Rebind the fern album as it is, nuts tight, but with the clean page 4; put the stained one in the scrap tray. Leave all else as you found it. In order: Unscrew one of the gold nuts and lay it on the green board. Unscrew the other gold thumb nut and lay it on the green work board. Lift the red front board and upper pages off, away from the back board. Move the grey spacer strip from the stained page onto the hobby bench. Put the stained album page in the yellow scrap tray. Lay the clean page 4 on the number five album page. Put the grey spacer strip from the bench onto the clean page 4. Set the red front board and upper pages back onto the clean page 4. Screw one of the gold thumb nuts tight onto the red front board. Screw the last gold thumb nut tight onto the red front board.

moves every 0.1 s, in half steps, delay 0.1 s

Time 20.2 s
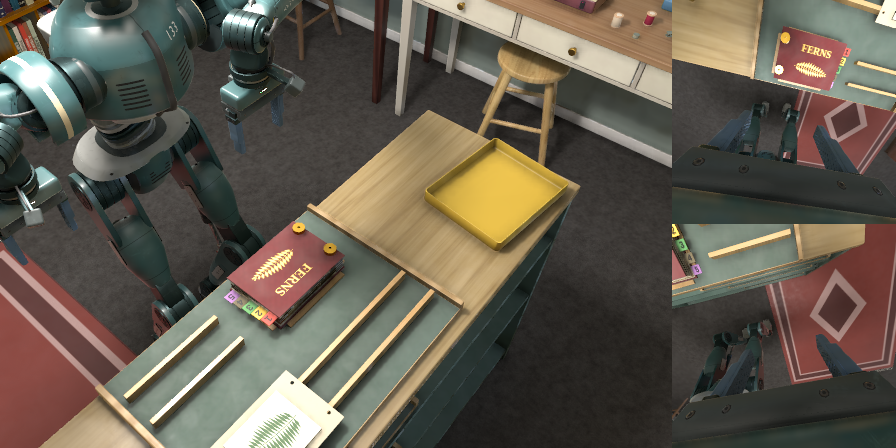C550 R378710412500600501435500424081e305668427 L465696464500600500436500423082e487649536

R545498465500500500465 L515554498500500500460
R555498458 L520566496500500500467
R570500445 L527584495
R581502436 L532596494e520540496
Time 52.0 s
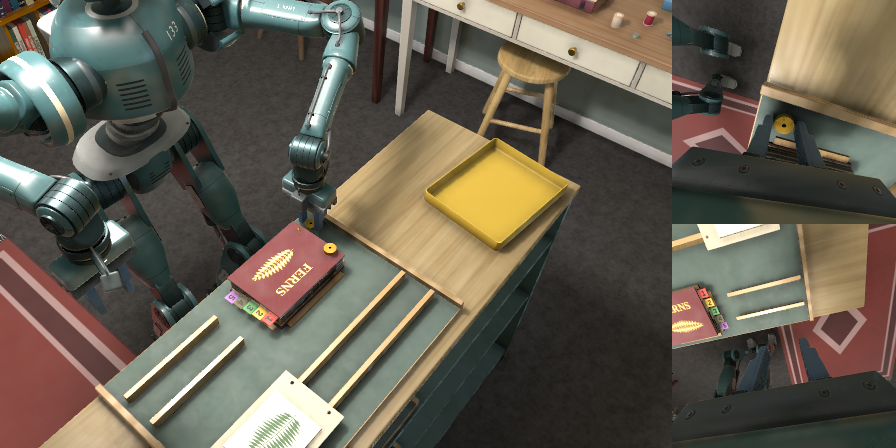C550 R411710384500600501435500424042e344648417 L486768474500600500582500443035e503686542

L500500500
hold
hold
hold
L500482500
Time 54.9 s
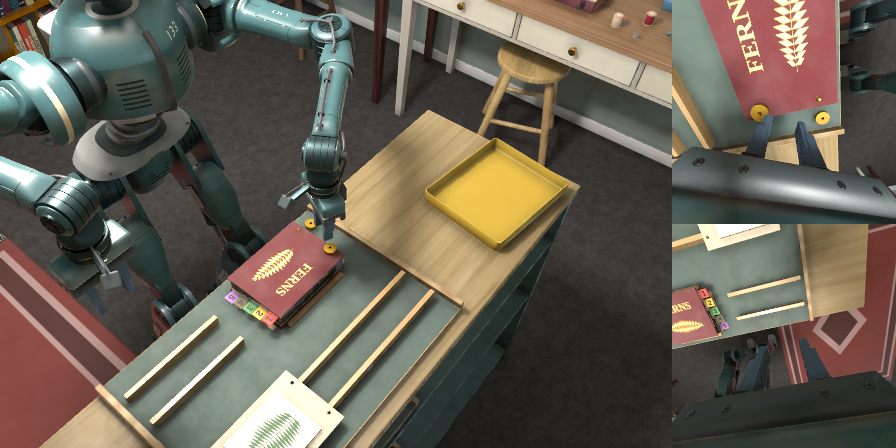C550 R411710384500600500436500424042e344648417 L493752455500600501467499594033e497687529

L508502483499610501500e491504486
L508502483500610500500e488500478
L508498480499610499500e488502478
L506500481499608499500e489506482
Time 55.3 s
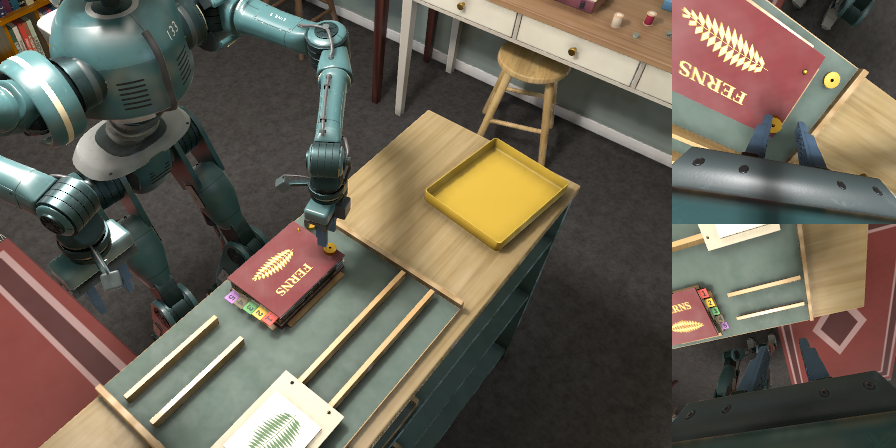C550 R411710385500600501436500424042e344648417 L495752451500600500556500583033e494689524

L508500483500602500500e488506484
L507500487500578500500e491504486
L504500493500548500500
L500500497500522500500
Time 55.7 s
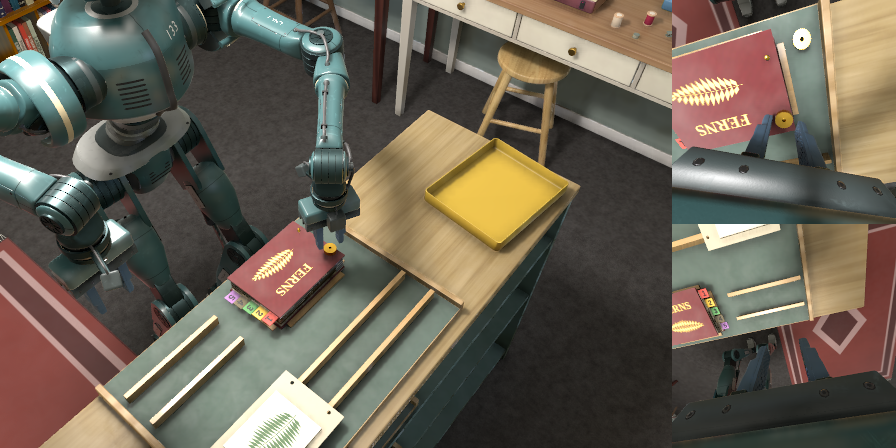C550 R411710384500600501436500424042e344647417 L497752447500600500595500531033e492690521

hold
hold
hold
hold
L501512499
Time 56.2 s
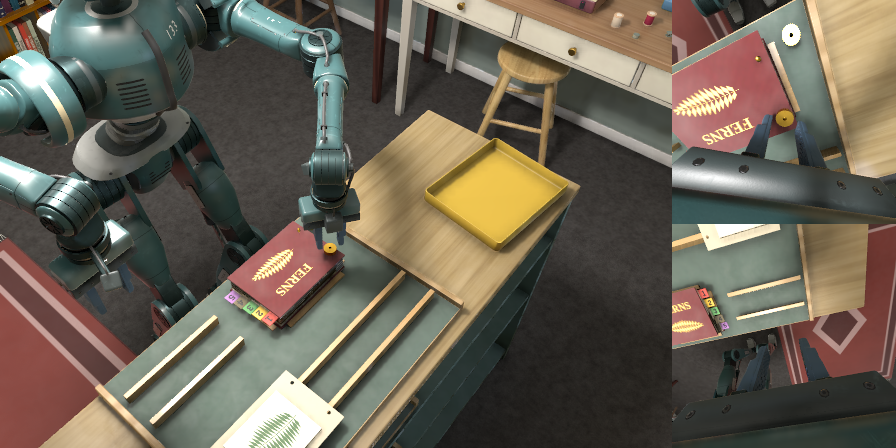C550 R411710384500600501436500424042e344647417 L497752447500600500597500525033e492690521

L501522499
L500528500
L501524501
L501516501
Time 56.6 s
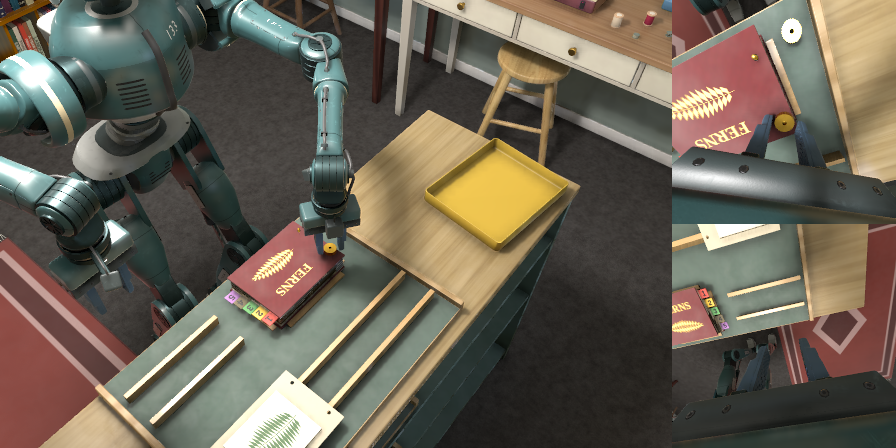C550 R411710384500600501436500424042e344647417 L497757447500600500597500525033e491693521

L500506500
hold
L500498500500502500467
L500498500
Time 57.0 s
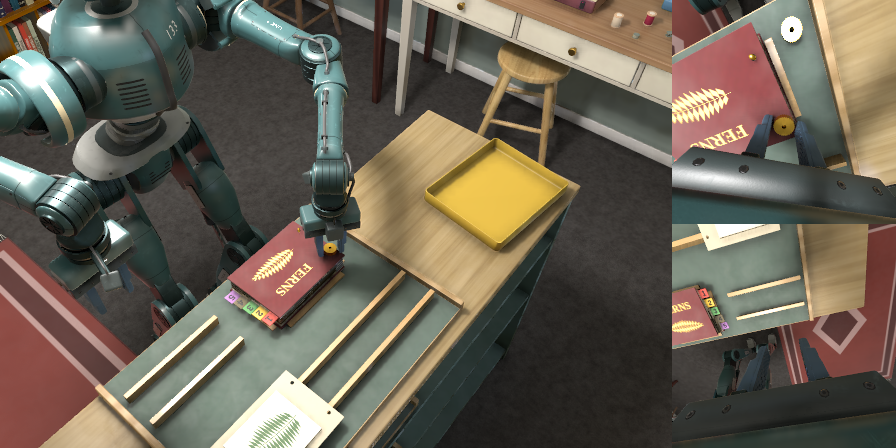C550 R411710384500600501436500424042e344647417 L497758447500600500597500525033e491693521

hold
L500500500
hold
hold
L500500500500454500500
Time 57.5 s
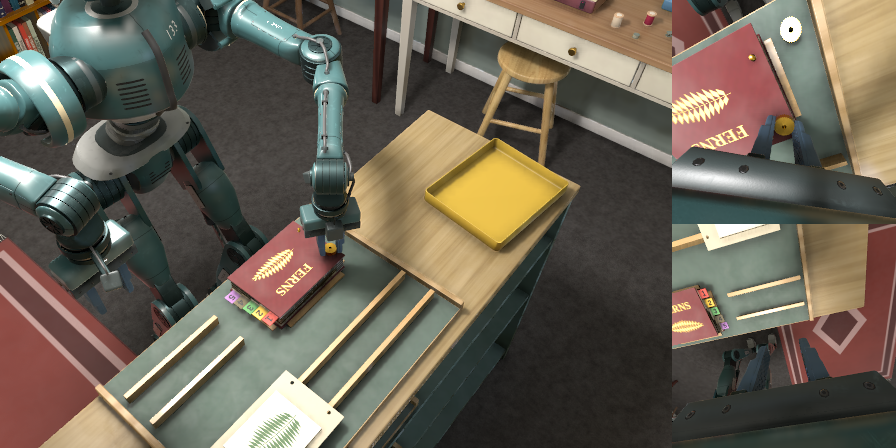C550 R411710384500600501436500424042e344647417 L497758447500600500597500524025e491693521

L500500500500406500500e500492500
L500500500500392500500
L500500500500392500500
L501500501500392500500
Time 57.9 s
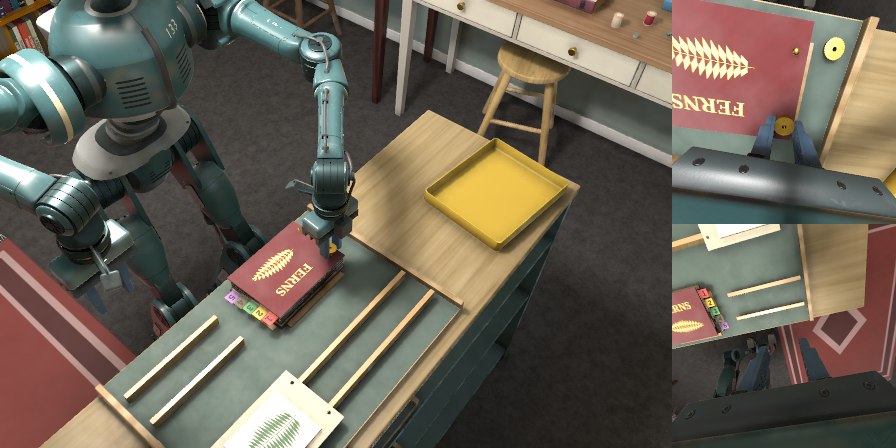C550 R411710385500600500436500424042e344647417 L497758447500600500562500578025e491692521

L501500501500390500500e503496503
L500500500501390499500
L500500500501390499500
L501500501501390499500e500494503
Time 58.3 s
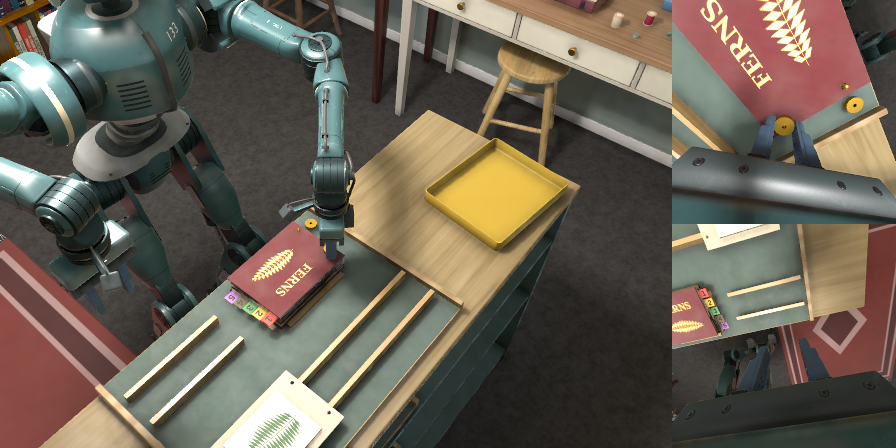C550 R411710384500600501435500424042e344648417 L497758447500600500474500596025e492693522

L500500503501390499500
L500500503503390500500
L500500500501392501500e499494501
L499500501501390501500
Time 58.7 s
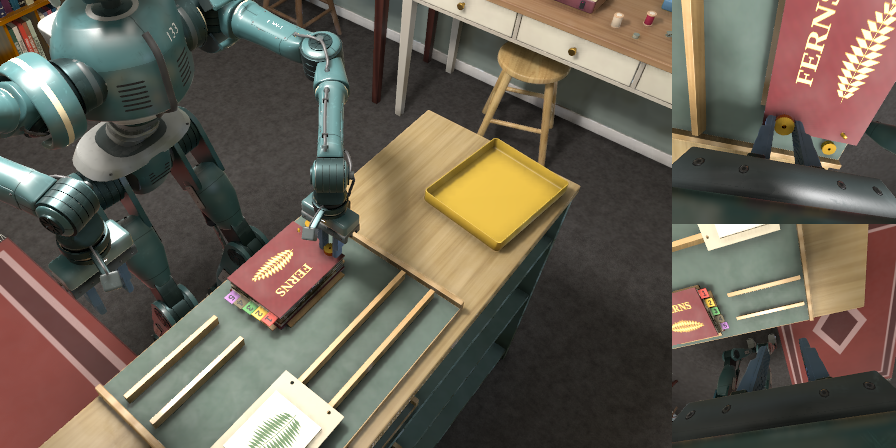C550 R411710384500600501436500424042e344648417 L497758447500600499416500555025e492692522

L499500501501390501500
L497500500501390501500
L497500500501392501500e499492499
L499500499501392501500
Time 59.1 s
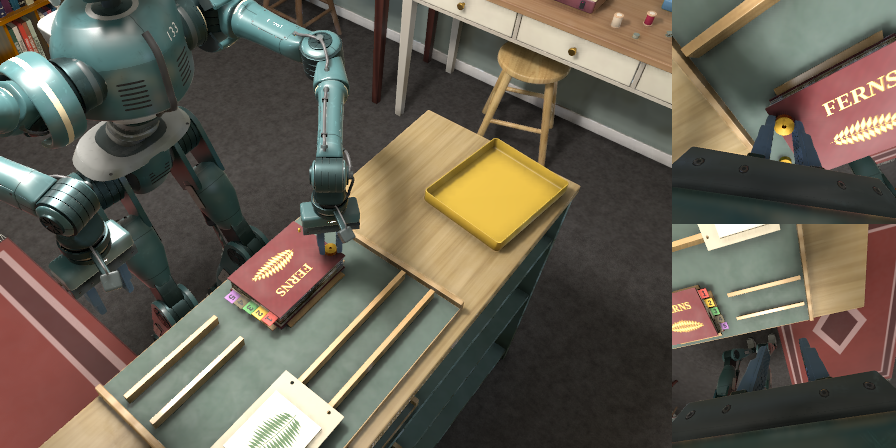C550 R411710384500600501436500424042e344648417 L497758448501600499403500474025e492692522

L499498499501392501500
L499500499501390501500
L499500499500390500500e500494497
L499500499500390500500
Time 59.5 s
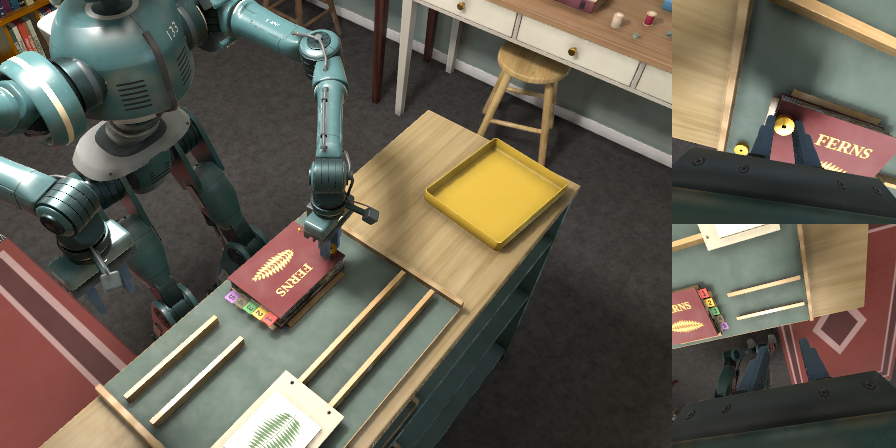C550 R411710385500600501436500424042e344648417 L497758447501600500454500411025e492691521

L499498499500390503500
Re499500501 L500498497499390501500e497494497
L500498497500392500500
L500498497499392501500
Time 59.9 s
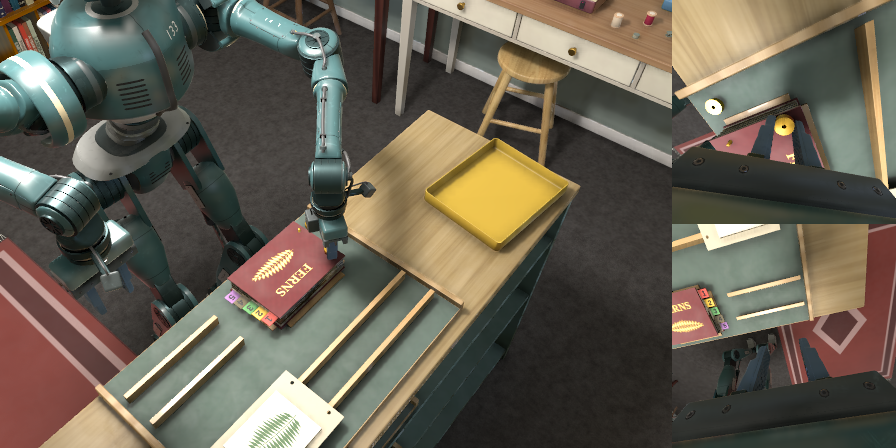C550 R411710385500600501436500424042e344647417 L497758447501600500544500410025e491689520

Re500500500 L501498499499392501500e499494499
L501498499500392500500
L501498499500398500510
L500498500499436501508
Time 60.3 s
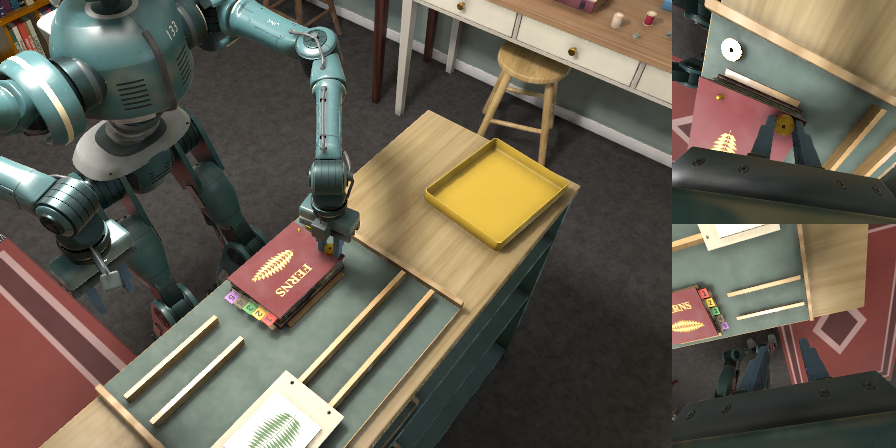C550 R411710385500600501436500424042e344647417 L497757447500600500592500461025e491688520

hold
L500500500500498500500
L500502500500508500500
L500502500500546500500e499496499
